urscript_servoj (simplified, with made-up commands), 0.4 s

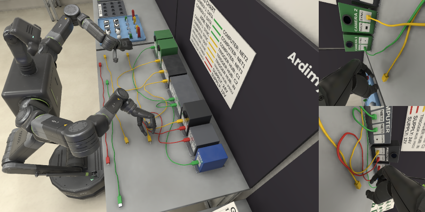R joints 125 42 -124 117 50 -91 59, 518 -303 937, 3 -71 -70, 100 4 0, 10, tips 15 29 124, 16 65 125, 6 44 74, -10 41 66, -22 39 59. L joints 125 59 -125 119 43 -88 49, 503 396 936, 0 71 -71, -100 -1 -1, 10, tips 15 -29 124, 15 -65 125, 6 -43 74, -10 -40 66, -21 -39 59. Torso joints 212. Base. Camera 443 -815 1777, 15 61 -78, 97 -23 0
right: servoj([2.1743, 0.7345, -2.1712, 2.0402, 0.8692, -1.5889, 1.0218])
right: rq_move(228)
right: set_thumb([0.015, 0.029, 0.124])
right: set_index([0.016, 0.065, 0.125])
right: set_middle([0.006, 0.044, 0.074])
right: set_ring([-0.010, 0.041, 0.066])
right: set_little([-0.022, 0.039, 0.059])
left: servoj([2.1828, 1.0243, -2.1778, 2.0741, 0.7462, -1.5349, 0.8550])
left: rq_move(228)
left: set_thumb([0.015, -0.029, 0.124])
left: set_index([0.015, -0.065, 0.125])
left: set_middle([0.006, -0.043, 0.074])
left: set_ring([-0.010, -0.040, 0.066])
left: set_little([-0.021, -0.039, 0.059])
set_torso([0.212])
set_base([0.000, 0.000, 0.0000])

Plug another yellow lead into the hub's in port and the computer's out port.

right: servoj([2.0867, 0.7216, -2.2007, 2.0279, 0.8001, -1.5710, 1.0995])
right: set_index([0.015, 0.065, 0.125])
right: set_ring([-0.010, 0.040, 0.066])
right: set_little([-0.021, 0.039, 0.059])
left: servoj([2.0498, 1.0228, -2.1479, 2.0591, 0.6604, -1.5201, 0.8942])
left: set_index([0.015, -0.064, 0.125])
left: set_little([-0.021, -0.039, 0.058])
set_torso([0.213])
set_base([0.000, 0.000, -0.0001])
